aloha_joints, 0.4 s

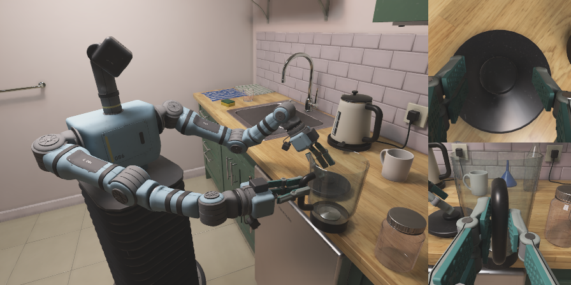R joints 73 -23 22 73 -46 -79, 620 204 153, 40 92 -6, 92 -40 1, 18. L joints 51 37 82 28 -95 4, 568 457 75, 63 14 -77, 22 -98 0, 70. Torso joints 269. Camera 877 -283 545, -69 58 -43, 67 74 -7
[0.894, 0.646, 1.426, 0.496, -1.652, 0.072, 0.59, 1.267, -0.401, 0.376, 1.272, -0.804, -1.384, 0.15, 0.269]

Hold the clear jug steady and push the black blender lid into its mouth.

[0.875, 0.623, 1.370, 0.470, -1.576, 0.051, 0.59, 1.269, -0.400, 0.370, 1.279, -0.803, -1.384, 0.00, 0.269]
